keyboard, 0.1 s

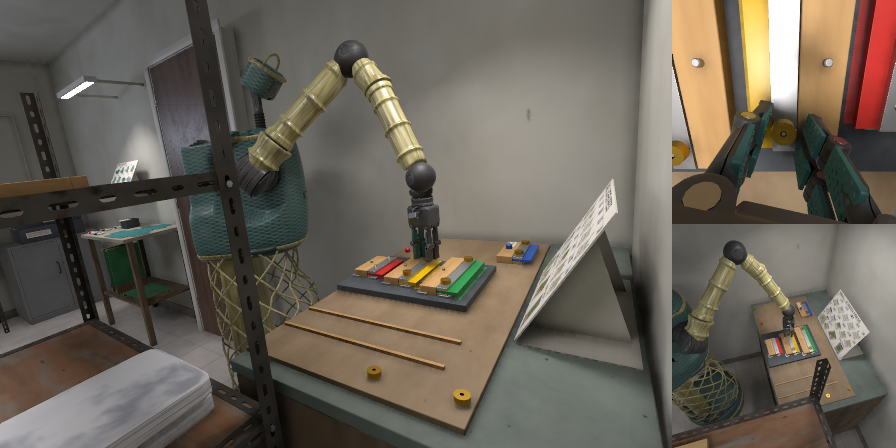R 238 322 1021, 0 100 0, -59 0 81, 35. Camera 404, -2 19 98, 99 12 0

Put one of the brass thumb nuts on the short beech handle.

> r10 s2 q1
